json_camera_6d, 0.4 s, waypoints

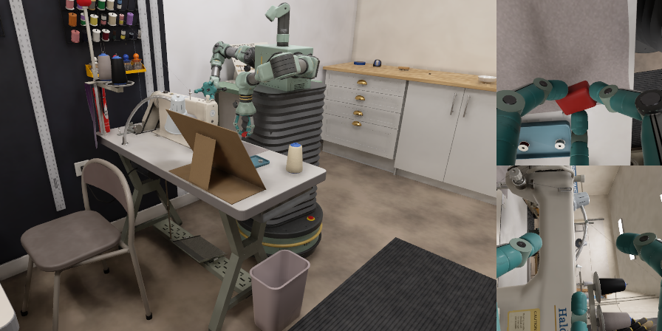R -236 -409 2020, -9 30 -95, -51 -83 -22, 80, tips 0 -48 147, 41 24 147, -42 24 147. L -11 -161 1750, 0 92 39, 42 -35 84, 26, tips 0 19 146, 19 -11 146, -19 -11 146. Base. Camera 1384, 1 -92 -39
{"right": {"position": [-0.236, -0.409, 2.020], "rotation": [0.853, -0.468, -0.229, -0.514, -0.829, -0.219], "gripper": 0.080, "thumb": [0.000, -0.048, 0.147], "index": [0.041, 0.024, 0.147], "middle": [-0.042, 0.024, 0.147]}, "left": {"position": [-0.011, -0.161, 1.750], "rotation": [-0.907, -0.164, 0.387, 0.420, -0.352, 0.836], "gripper": 0.026, "thumb": [0.000, 0.019, 0.146], "index": [0.019, -0.011, 0.146], "middle": [-0.019, -0.011, 0.146]}, "base": [0.000, 0.000, 0.000]}

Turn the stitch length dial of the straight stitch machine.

{"right": {"position": [-0.236, -0.409, 2.020], "rotation": [0.854, -0.468, -0.228, -0.514, -0.830, -0.219], "gripper": 0.081, "thumb": [0.000, -0.049, 0.147], "index": [0.042, 0.025, 0.147], "middle": [-0.041, 0.024, 0.147]}, "left": {"position": [-0.017, -0.166, 1.759], "rotation": [-0.810, -0.233, 0.538, 0.586, -0.319, 0.745], "gripper": 0.011, "thumb": [0.000, 0.013, 0.143], "index": [0.008, -0.006, 0.142], "middle": [-0.007, -0.004, 0.141]}, "base": [0.000, 0.000, 0.000]}
